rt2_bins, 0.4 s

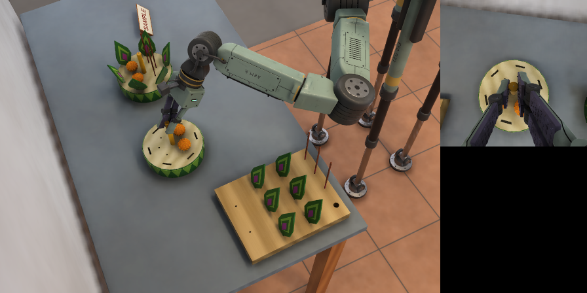R 812 90 872, 56 9 -83, 15 -99 0, 13. Base. Camera 933 844 1913, -17 -51 -84, -90 42 -7

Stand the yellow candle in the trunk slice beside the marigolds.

0 128 128 115 128 128 128 237 128 128 128
